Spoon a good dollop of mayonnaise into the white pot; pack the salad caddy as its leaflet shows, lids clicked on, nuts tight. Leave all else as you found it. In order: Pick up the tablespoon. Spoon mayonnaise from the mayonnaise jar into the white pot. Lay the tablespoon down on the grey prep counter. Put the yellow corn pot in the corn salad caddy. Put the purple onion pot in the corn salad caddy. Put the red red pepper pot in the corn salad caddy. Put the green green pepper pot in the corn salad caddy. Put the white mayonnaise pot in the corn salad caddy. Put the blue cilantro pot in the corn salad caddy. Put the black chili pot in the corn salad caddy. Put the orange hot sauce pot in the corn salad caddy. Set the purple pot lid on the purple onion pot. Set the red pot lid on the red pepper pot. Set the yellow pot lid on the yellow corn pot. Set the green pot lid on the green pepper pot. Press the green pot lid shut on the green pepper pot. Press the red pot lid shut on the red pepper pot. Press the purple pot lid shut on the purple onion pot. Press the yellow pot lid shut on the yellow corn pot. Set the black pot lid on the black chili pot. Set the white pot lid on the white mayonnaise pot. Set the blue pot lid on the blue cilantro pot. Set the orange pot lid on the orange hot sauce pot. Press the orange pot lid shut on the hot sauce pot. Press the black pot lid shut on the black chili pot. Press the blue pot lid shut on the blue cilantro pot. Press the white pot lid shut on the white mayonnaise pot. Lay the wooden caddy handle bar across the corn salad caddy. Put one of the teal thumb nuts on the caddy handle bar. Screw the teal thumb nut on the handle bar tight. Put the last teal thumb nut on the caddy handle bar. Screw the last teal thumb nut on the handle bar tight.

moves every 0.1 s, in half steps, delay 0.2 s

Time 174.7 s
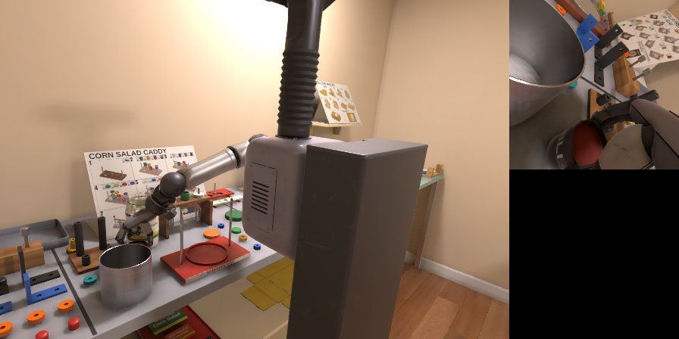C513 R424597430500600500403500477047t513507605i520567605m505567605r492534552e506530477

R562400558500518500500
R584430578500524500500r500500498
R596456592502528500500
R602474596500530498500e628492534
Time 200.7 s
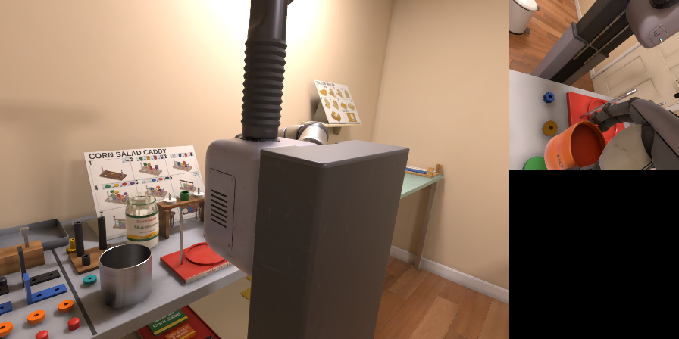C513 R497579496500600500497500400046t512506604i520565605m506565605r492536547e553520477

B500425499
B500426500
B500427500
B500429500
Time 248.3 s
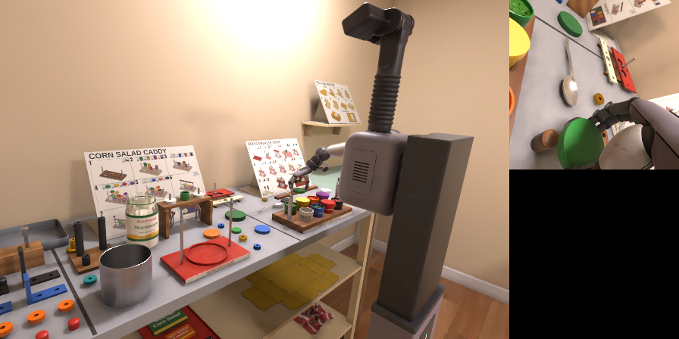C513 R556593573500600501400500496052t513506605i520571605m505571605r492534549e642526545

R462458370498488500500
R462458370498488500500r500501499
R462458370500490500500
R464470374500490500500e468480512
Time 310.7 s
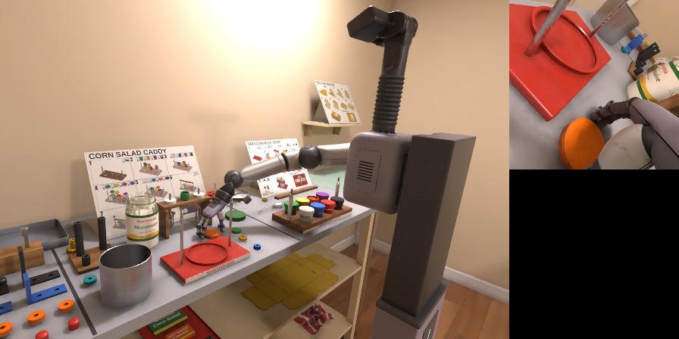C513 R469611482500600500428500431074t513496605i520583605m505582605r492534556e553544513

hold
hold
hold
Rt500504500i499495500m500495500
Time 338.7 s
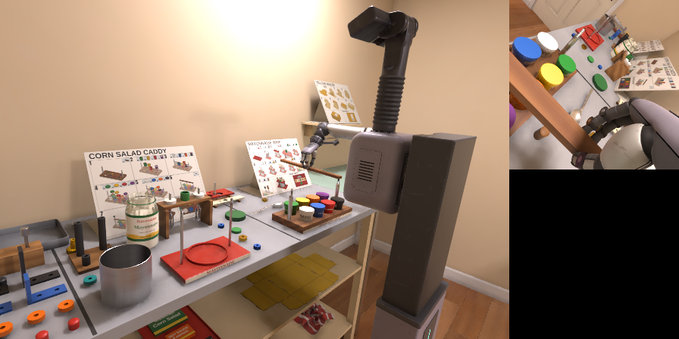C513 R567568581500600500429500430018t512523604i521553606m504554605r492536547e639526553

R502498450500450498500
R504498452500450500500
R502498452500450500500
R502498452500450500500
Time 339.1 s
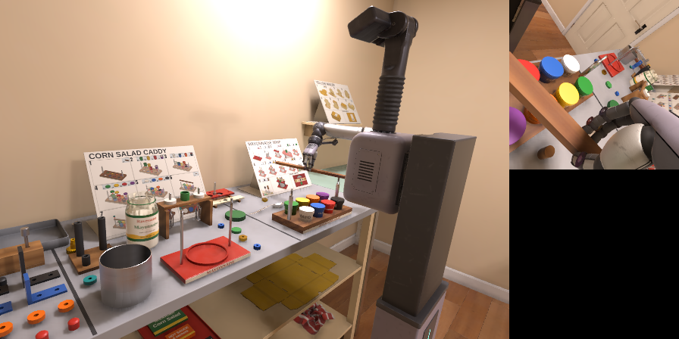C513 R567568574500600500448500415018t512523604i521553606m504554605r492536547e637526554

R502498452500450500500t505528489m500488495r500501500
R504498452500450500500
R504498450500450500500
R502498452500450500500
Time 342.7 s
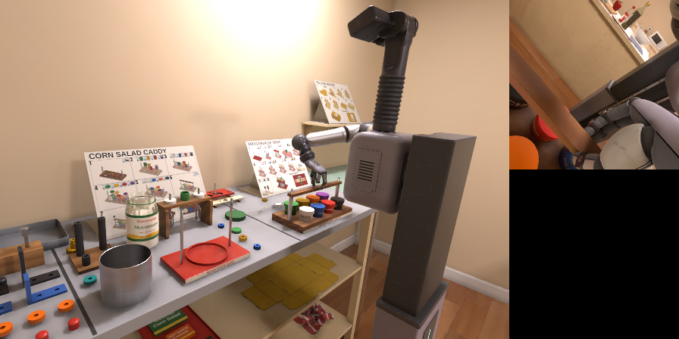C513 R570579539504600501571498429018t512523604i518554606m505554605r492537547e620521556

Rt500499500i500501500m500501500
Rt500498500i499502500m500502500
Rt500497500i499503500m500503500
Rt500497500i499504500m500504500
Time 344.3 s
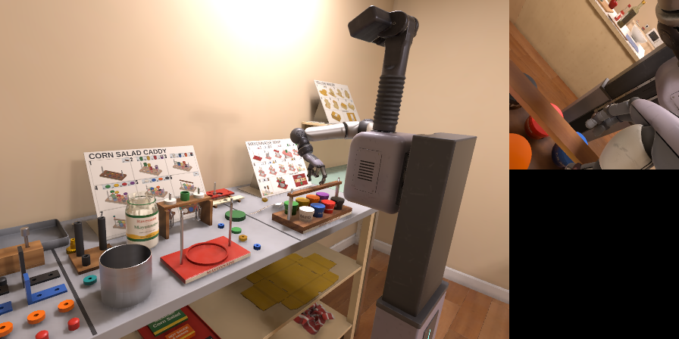C513 R564570541503600500567498426044t512511604i520567606m506567605r492534555e614516556

R374482518502530504500e398506482
R394488514502526504500e414508480
R418490510502520504500
R450494504
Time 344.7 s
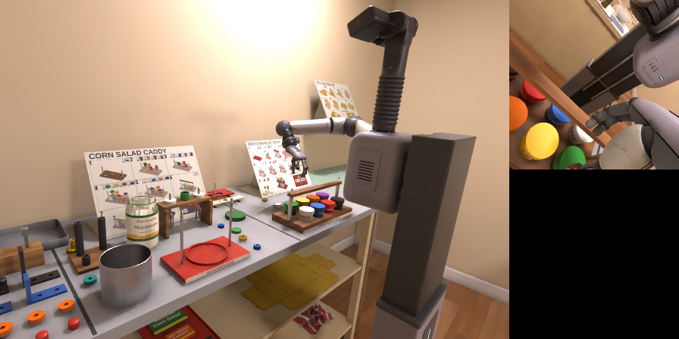C513 R544566544501600500554499416044t512511604i520567606m506567605r492534555e598516553

R476496500500506502500
R492498498
hold
hold
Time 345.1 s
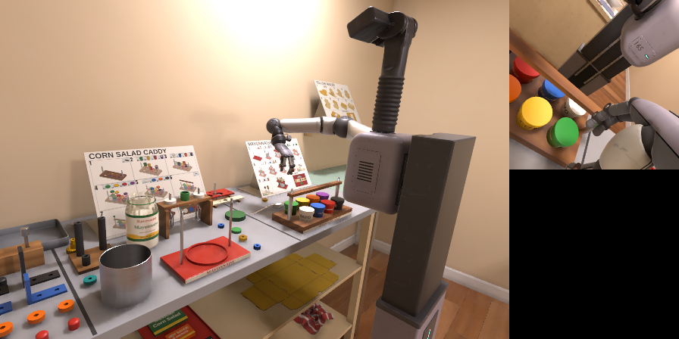C513 R535566545500600500548500412044t512511604i520567606m506567605r492534555e593517552

hold
B500503500
B500508500
B499515500
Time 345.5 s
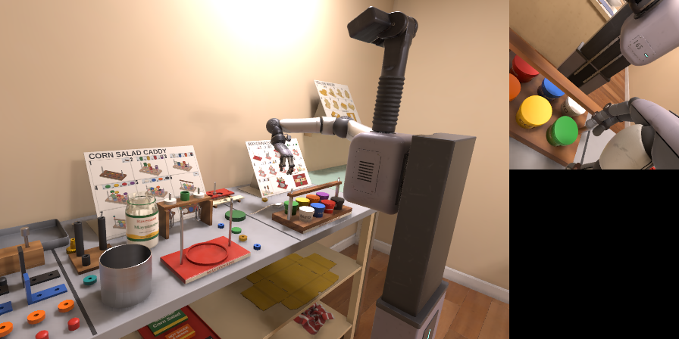C513 R535566545500600500548500412044t512511604i520567606m506567605r492534555e593517551

B499522500
B499528500
B499534500
B498539499
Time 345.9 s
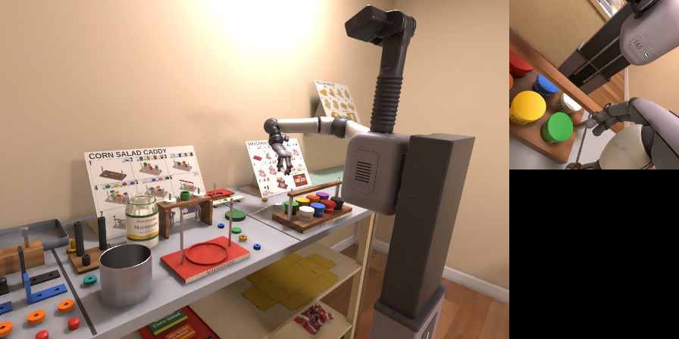C513 R530566540500600500548500412044t512511604i520567606m506567605r492534555e587516545

B498544499
B497549500
B497554500
B497558500
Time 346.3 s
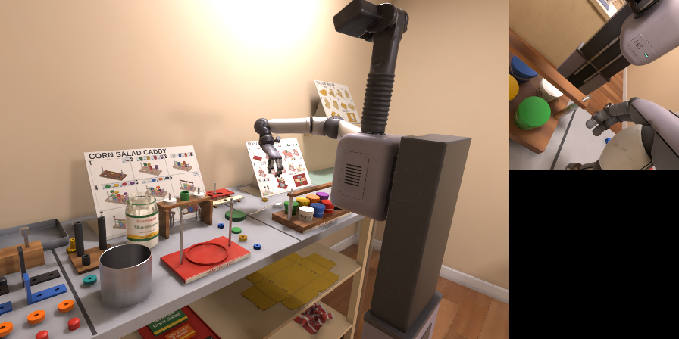C513 R519566528500600500548500412044t512511604i520567606m506567605r492534555e574516532

B498562499
B497565499
B497568499
B497571500
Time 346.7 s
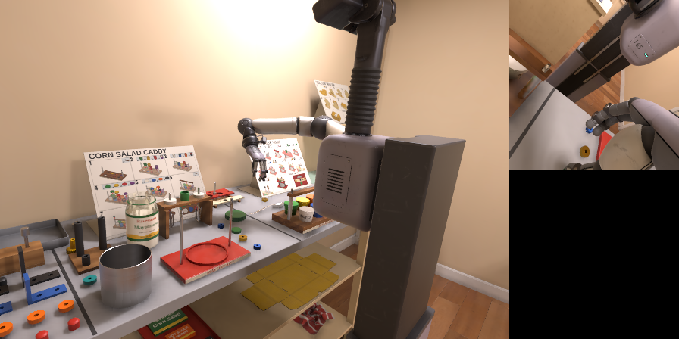C513 R501566510500600500548500412044t512511604i520567606m506567605r492534555e557516513

B497573500
B496574500
B496575499
B497575499
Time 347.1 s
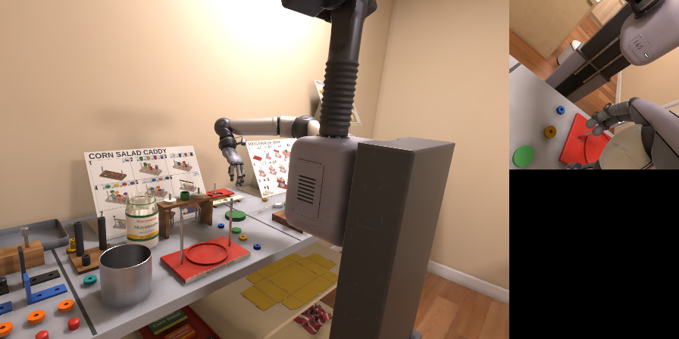C513 R480566488500600500548500412044t512511604i520567606m506567605r492534555e536517491

B497575500
B497575500
B496574499
B497572499
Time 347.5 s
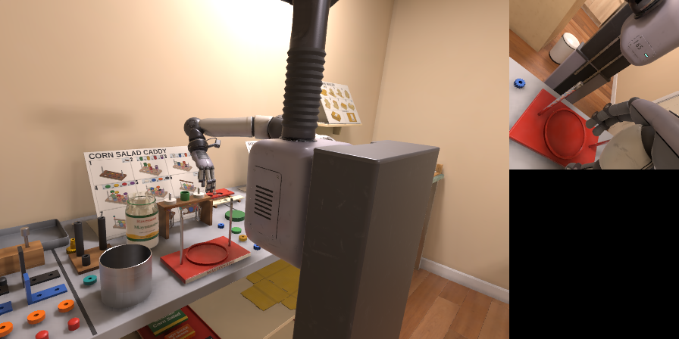C513 R459566465500600500548500412044t512511604i520567606m506567605r492534555e514517468

B497569500
B497566500
B497563500
B497560499
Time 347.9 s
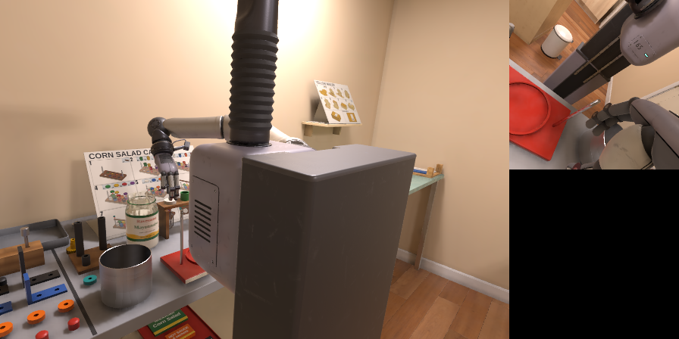C513 R438565443500600500547500412044t512511604i520567606m506567605r492534555e493517447

B497556499
B498552500
B498547500
B498541500
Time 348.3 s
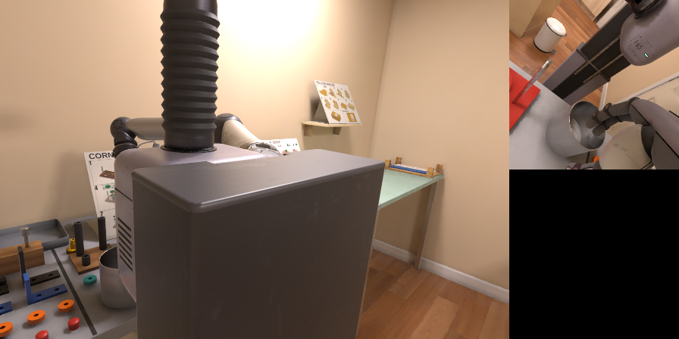C513 R420566425500600500547500412044t512511604i520567606m506567605r492534555e477517429

B498535500
B499530500
B499524499
B499518499
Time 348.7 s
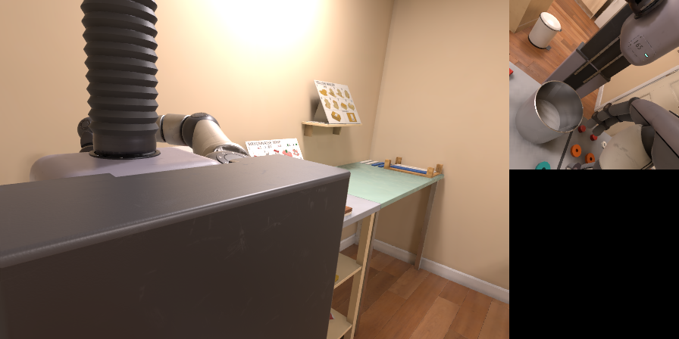C513 R408565412500600500547500412044t512511604i520567606m506567605r492534555e466517418

B499511500
B500505500
hold
hold
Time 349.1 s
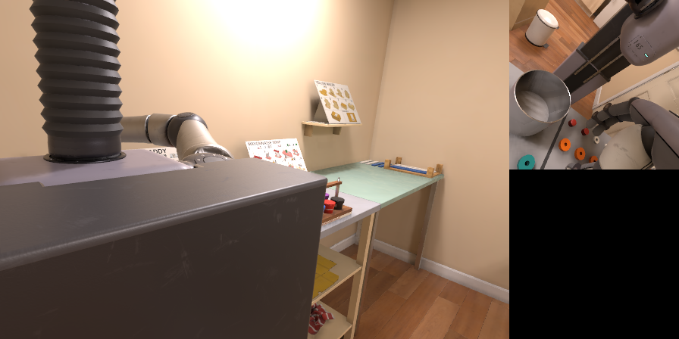C513 R404565408500600500547500412044t512511604i520567606m506567605r492534555e462517414

hold
hold
R498522494
R500548496
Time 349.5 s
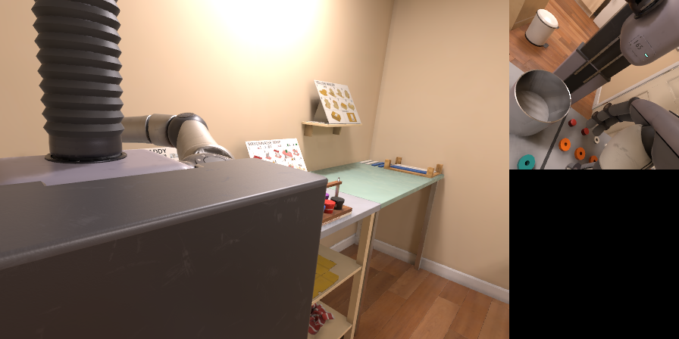C513 R404566408500600500547500412044t512511604i520567606m506567605r492534555e462517414

R500584496
R500608494500498500500
R498622492
R498624492
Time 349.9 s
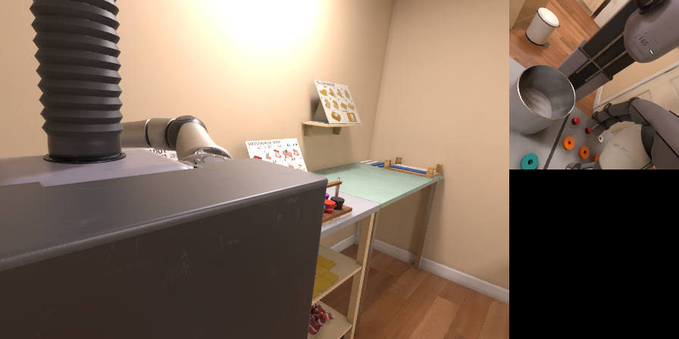C513 R404576408500600500547500412044t512511604i520567606m506567605r492534555e461521415

R498606494e484554498
R500584496e486544498
R500550496e492530496
Re496512500
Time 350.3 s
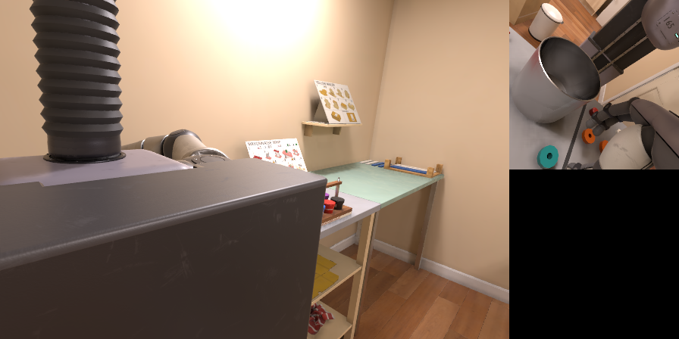C513 R404593407500600500548500412044t512511604i520567606m506567605r492534555e459529414

hold
hold
hold
R500516498502498500500
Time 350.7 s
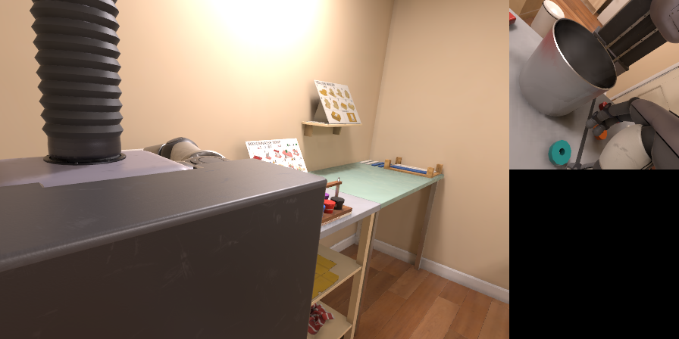C513 R404598407500600500548500412044t512511604i520567606m506567605r492534555e458531414

R500532498
R502550498
R500554500
R500552500
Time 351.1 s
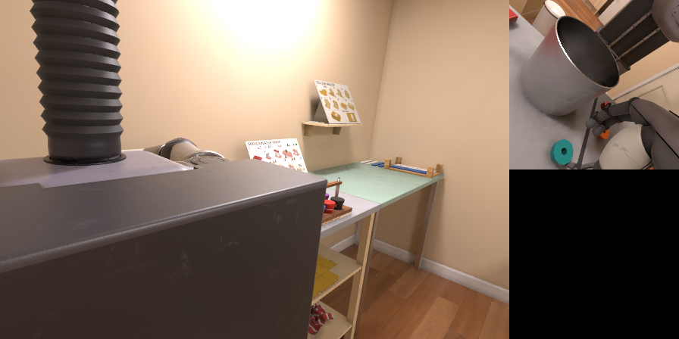C513 R404601407500600500549500413044t512511604i520567606m506567605r492534555e457533414

R500546498
R500530498
hold
hold
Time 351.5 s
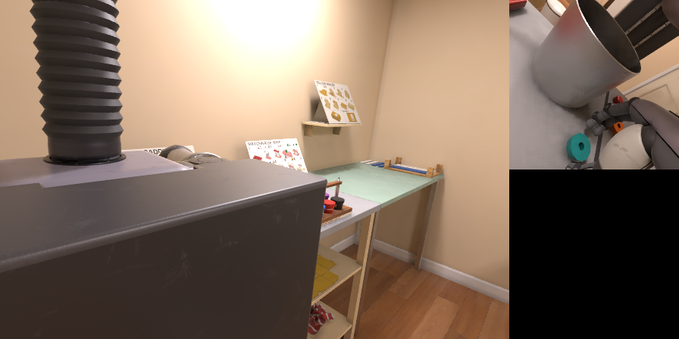C513 R404609407500600500549500413044t512511604i520567606m506567605r492534555e455537413

hold
hold
Rt500505500i500495499m500495500
hold
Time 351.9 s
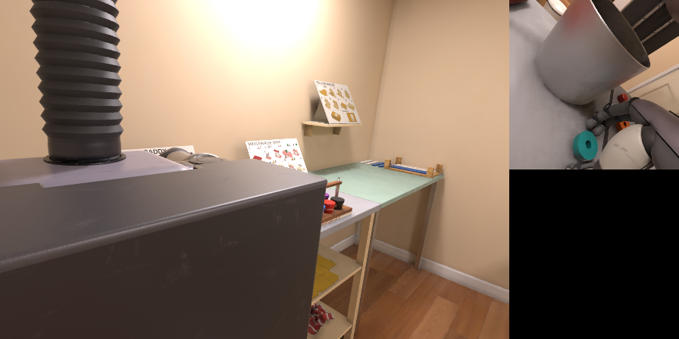C513 R404610408500600501549501413044t512511604i520567606m506567605r492534555e455537412

Rt500505500i500495500m500495500
Rt500504500i500496500m500495500
Rt500504500i500496500m500495500
Rt500504500i500495500m500495500
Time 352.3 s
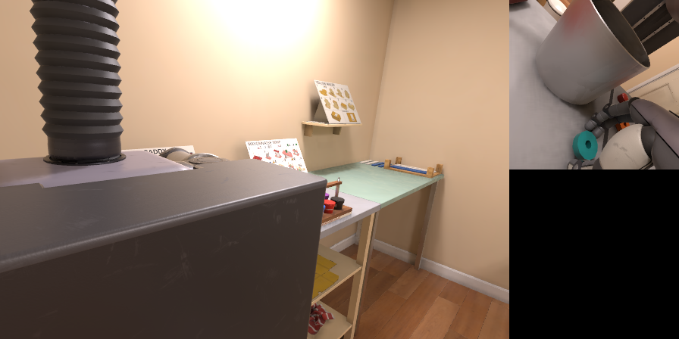C513 R404610407500600501549501413034t512516604i520562605m506562605r492534555e455537412

Rt500504500i500496500m500495500
Rt500504500i500496500m500495500
Rt500499500i500495500m500501500
Rt500501500i500499500m500499500
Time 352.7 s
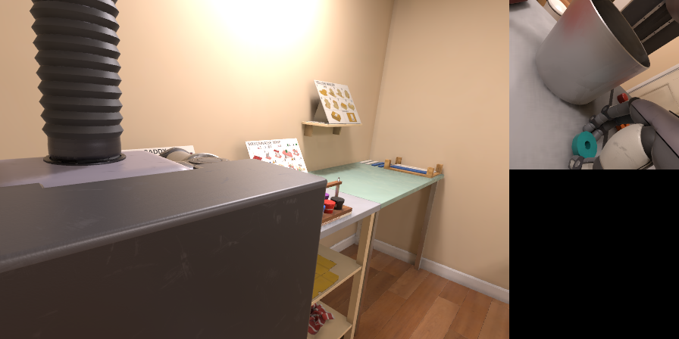C513 R404610407500600501549501413025t512519605i520557605m506557605r492534555e455537412

Rt501510498i500498499m499496498
Rt502519495i499495498m499492497r500500497
Rt502517495i499494498
Rt501515496i499492498m500492498
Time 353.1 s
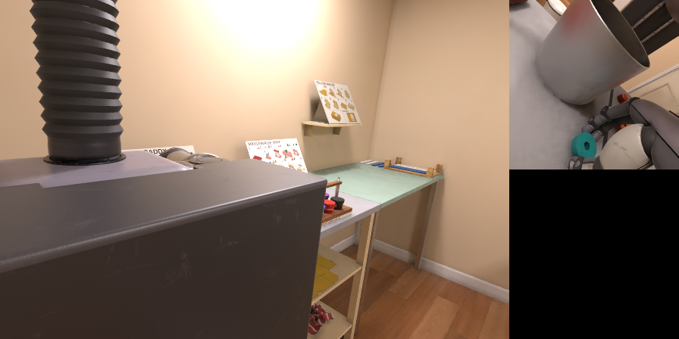C513 R404610408500600501549501413024t513520605i520556605m505556605r492534555e455537412

R500486496i499491498r500500498
R500462496t501515496m500491497r500500498e510488506
R502430500r500500498
R504400506500504500500t501516496r500500498
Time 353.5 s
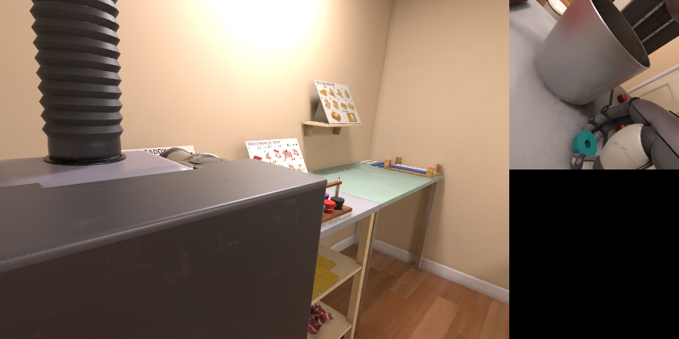C513 R404610407500600501549501413022t513521604i520556605m505556605r492534552e456536413

R514382518500510500500r500500498
R524378534500522500500t501517495i498491497r500500498
R538390550500532500500r500501498
R548412564500540500500t502518494
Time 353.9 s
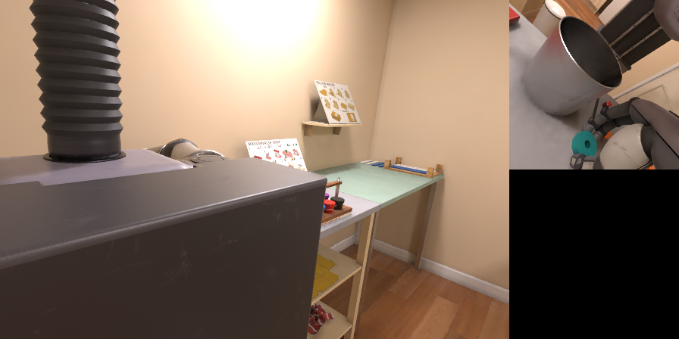C513 R405594409500600501546501411022t512521604i520556605m505555605r492534549e461528415

R554434572498544498500m500491496e568482516
R556448578498546498500t502519494i499490497r500501499
R556454580498548500500
R556456580500548500500m500490496
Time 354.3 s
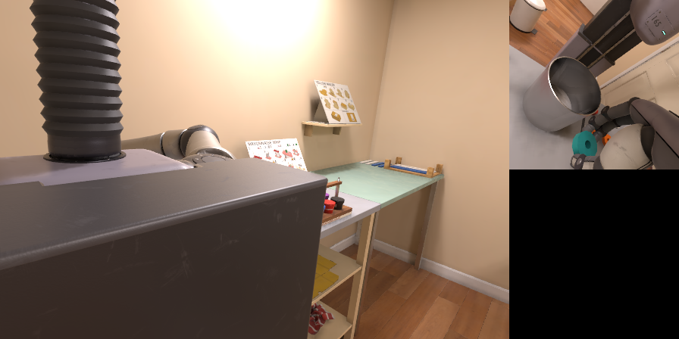C513 R413580420500600500526500403022t512521604i519556605m505555605r492535548e473523418

R556456580502548500500t502520494
R556456578500548500500
R556456578500548500500
R556456578500548500500
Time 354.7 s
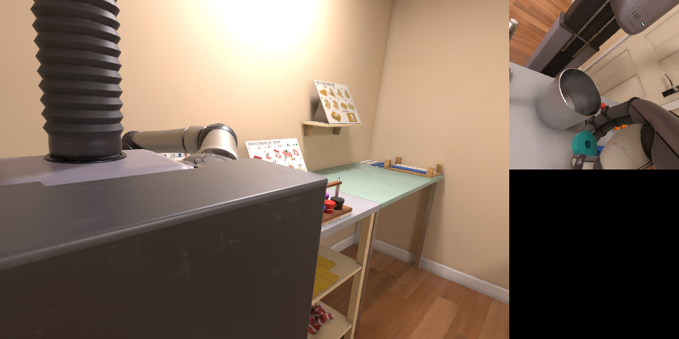C513 R422574433500600500499500400021t512521604i520556605m506555605r492536547e482521419

R554458578500548500500
R554458576500546498500
R548462568500542498500
R540468556500534500500
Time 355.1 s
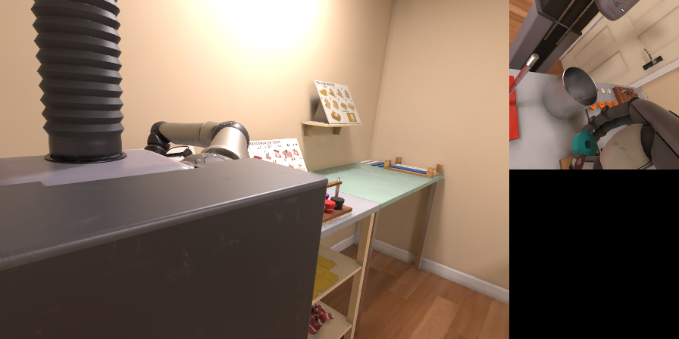C513 R431567446500600500472500404021t512521604i520556605m506555605r492536547e487519418

R528478538502524500500
hold
R506492506
hold
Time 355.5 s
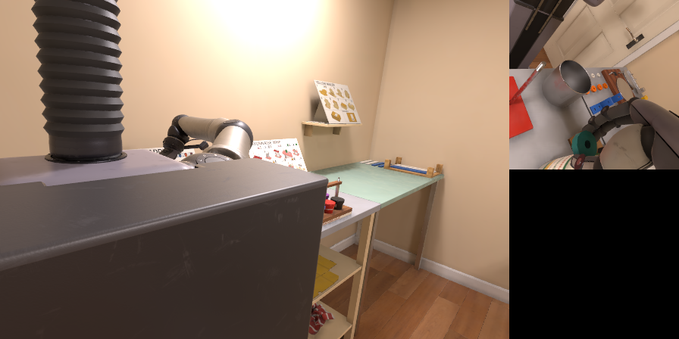C513 R437562455500600500454500411021t512521604i520556605m506555605r492536547e488519418

hold
hold
hold
Rt503521494i499489497 B500497500
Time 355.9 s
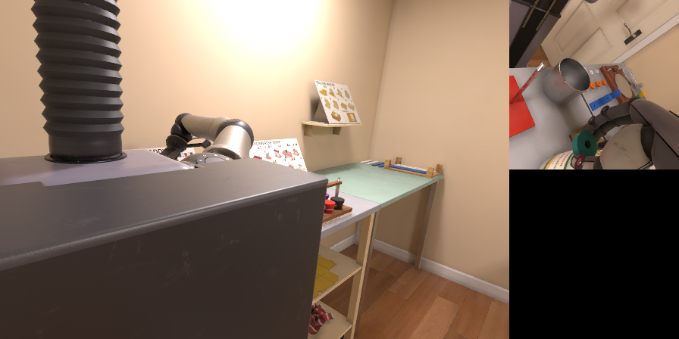C513 R438562456500600500454500411021t512521604i520556605m506555605r492536547e488518418

B499492500
B498486500
B497480500
B496474500
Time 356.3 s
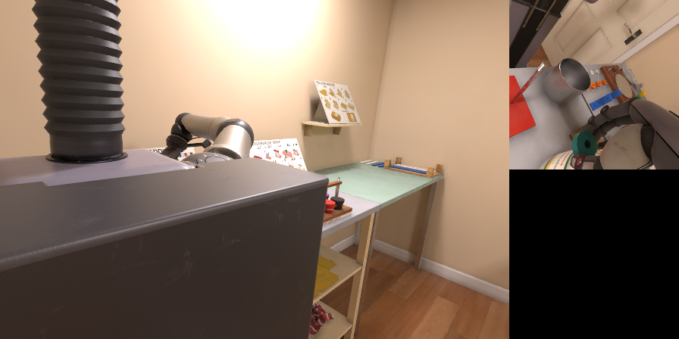C513 R439562457500600500454500411021t512521604i521555605m506555605r492536547e491518420

B495468500
B494463500
B494458500
B493453500
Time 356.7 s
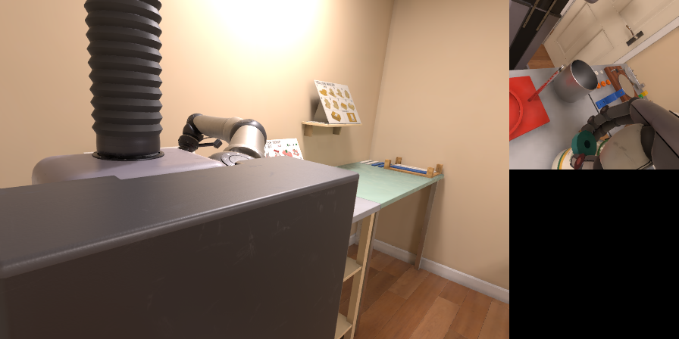C513 R449562463500600500454500411021t512521604i521555605m506555605r492536547e501518427

B492449500
B491445500
B491441500
B491437501
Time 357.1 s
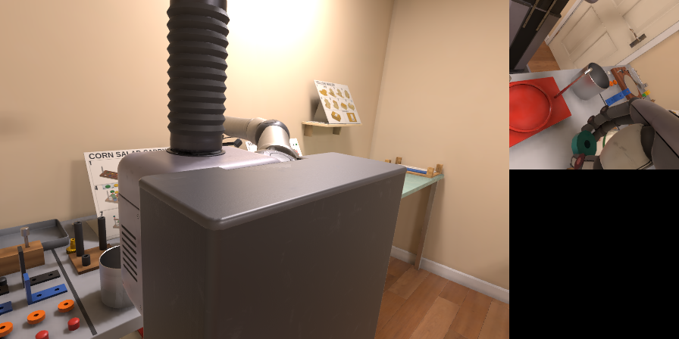C513 R466562475500600500454500411021t512521604i521555605m506555605r492536547e519518439

B490434501
B489432500
Rt504521493 B489429500
B489427500
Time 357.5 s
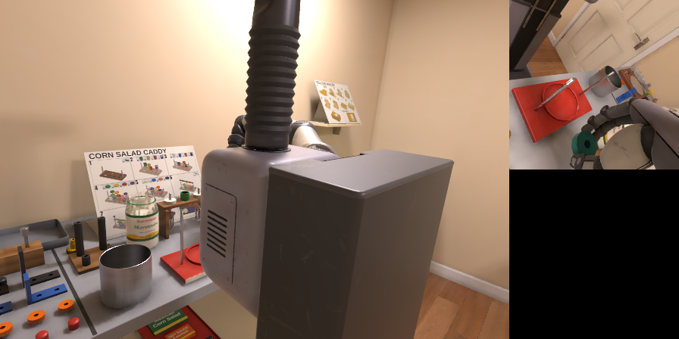C513 R488562491500600500454500411021t512521604i521555605m506555605r492536547e542518455

B489426500
B489426500
B489425500
B489425500
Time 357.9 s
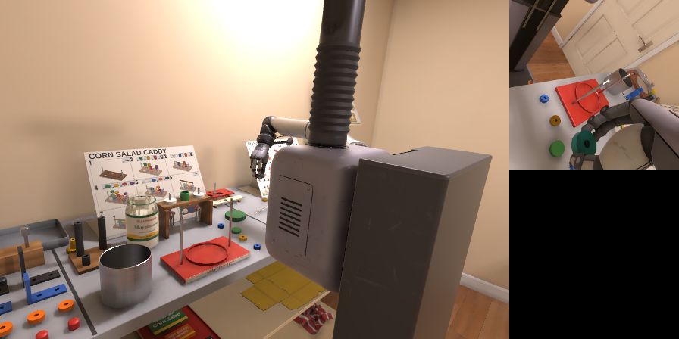C513 R514562509500600500454500411021t514522604i521556605m506555605r492536547e568518473

B489425500
B489427501
B489428501
B489430500
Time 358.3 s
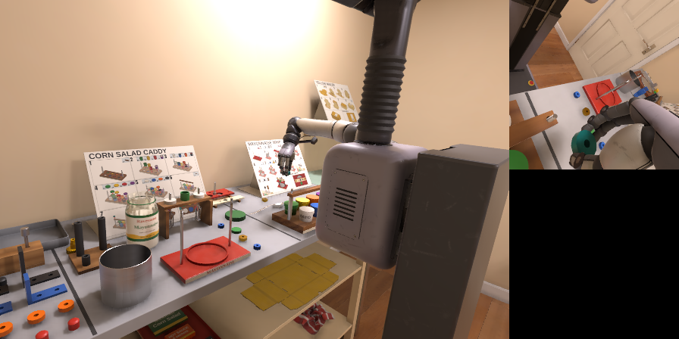C513 R540562527500600500454500411021t514522604i521556605m506555605r492536547e594518492

B489432500
B490435500
B491439500
B491442500
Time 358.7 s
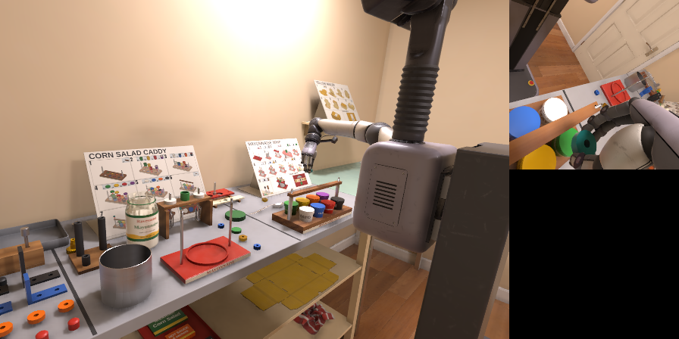C513 R565562544500600500454500411021t514522604i521556605m506555605r492536547e618518508

Rt502520493i497488496 B492446500
B493450500
B493456500
B494460500
